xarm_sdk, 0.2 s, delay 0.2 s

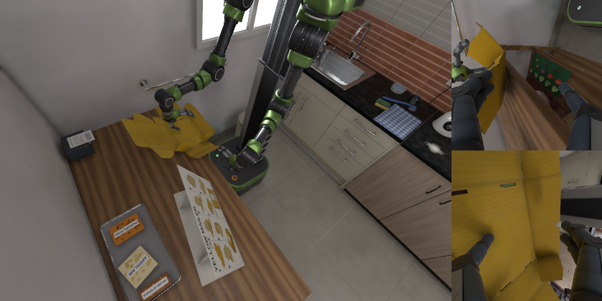R 459 -106 901, -66 5 -75, -74 7 67, 110, tips 0 -64 145, 12 63 147, -12 63 147. L 399 202 862, 16 -82 -55, -7 55 -83, 109, tips 0 64 146, 12 -63 147, -12 -62 147. Base. Camera 831 674 1834, -40 -42 -81, -81 57 11
right.set_servo_cartesian([459.3, -106.2, 900.7, 138.2, -0.4, -95.2])
right.set_gripper_position(740)
right.move_thumb(0.0, -63.9, 145.5)
right.move_index(11.5, 63.0, 146.8)
right.move_middle(-11.5, 63.0, 146.8)
left.set_servo_cartesian([399.3, 201.8, 861.9, -123.5, 1.6, -169.9])
left.set_gripper_position(733)
left.move_thumb(0.0, 63.6, 145.6)
left.move_index(11.5, -62.7, 146.6)
left.move_middle(-11.5, -61.8, 146.8)
base.move(0.0, 0.0, 0.0)

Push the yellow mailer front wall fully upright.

right.set_servo_cartesian([457.3, -106.9, 890.4, 136.4, -0.5, -95.4])
right.set_gripper_position(846)
right.move_thumb(0.0, -91.6, 133.7)
right.move_index(11.5, 62.7, 147.0)
right.move_middle(-11.5, 62.7, 147.0)
left.set_servo_cartesian([430.9, 153.0, 930.6, -139.1, 7.6, -176.4])
left.set_gripper_position(742)
left.move_thumb(0.0, 64.1, 145.7)
left.move_index(11.5, -62.9, 146.5)
left.move_middle(-11.5, -62.9, 146.5)
base.move(0.0, 0.1, 0.0)
